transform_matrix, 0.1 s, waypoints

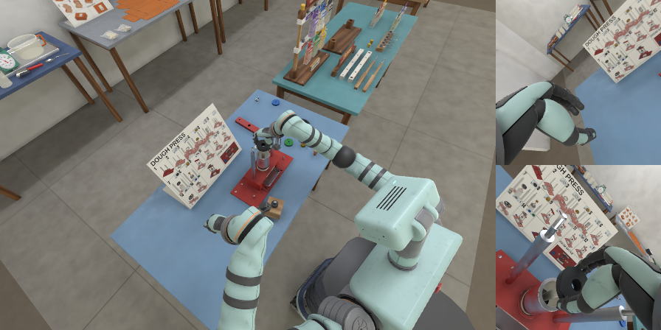R 708 -59 246, 0 1 -100, 98 20 0, 48, tips 13 9 105, 18 69 105, 4 70 105. L 498 310 382, 0 0 -100, -93 -37 0, 33, tips 12 -17 104, 17 -62 105, 4 -62 105. Base. Camera 283 378 1019, 43 -35 -83, -69 -73 -5
right matrix: -0.198 0.980 0.003 0.708 0.980 0.198 0.007 -0.059 0.006 0.004 -1.000 0.246; gripper: 0.048; thumb: 0.013 0.009 0.105; index: 0.018 0.069 0.105; middle: 0.004 0.070 0.105
left matrix: 0.374 -0.927 0.003 0.498 -0.927 -0.374 -0.001 0.310 0.002 -0.003 -1.000 0.382; gripper: 0.033; thumb: 0.012 -0.017 0.104; index: 0.017 -0.062 0.105; middle: 0.004 -0.062 0.105
base: 0.000 0.000 0.000

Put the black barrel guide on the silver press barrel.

right matrix: -0.204 0.979 -0.001 0.708 0.979 0.204 -0.001 -0.058 -0.001 -0.001 -1.000 0.236; gripper: 0.034; thumb: 0.015 0.039 0.098; index: 0.017 0.049 0.101; middle: 0.005 0.057 0.102
left matrix: 0.363 -0.932 -0.004 0.498 -0.932 -0.363 -0.001 0.310 -0.001 0.004 -1.000 0.382; thumb: 0.012 -0.016 0.104; index: 0.017 -0.063 0.105; middle: 0.004 -0.063 0.105
